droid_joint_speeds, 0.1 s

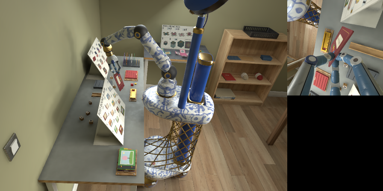R joints 5 36 -12 87 6 81 -12, 468 -98 230, -38 9 -92, 92 -9 -39, 0, tips 0 -10 146, 6 4 145, -5 4 146. Torso joints 593. Base. Camera 67 1292 1060, 10 -80 -59, -98 -17 7

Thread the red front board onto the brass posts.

[-0.20, -0.23, 0.07, 0.48, 0.25, 0.17, 0.47, 0.87, 0.000, 0.000, 0.000, 0.000, 0.000, 0.000, 0.000, 0.000, 0.000, 0.000, 0.000, 0.000, 0.00]
